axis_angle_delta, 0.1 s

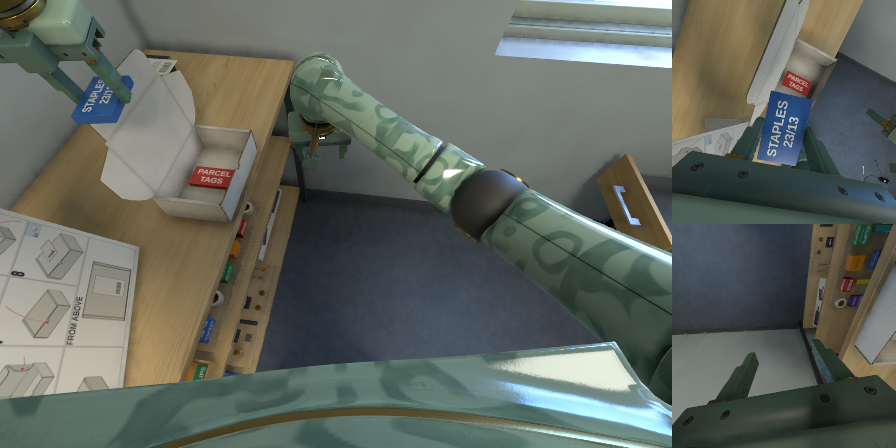R 574 -13 941, 30 0 -95, 1 100 0, 75. L 525 303 1138, 20 1 -98, -1 -100 -1, 54. Base. Camera 118 -5 1407, 51 -4 -86, -8 -100 0

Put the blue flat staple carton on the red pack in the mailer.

right position: 0.0 0.0 0.0
left position: 1.6 -3.7 -2.8; rotation: -0.21 -0.15 -0.97 2.8; gripper: 5.2
base: 0.0 0.0 0.0
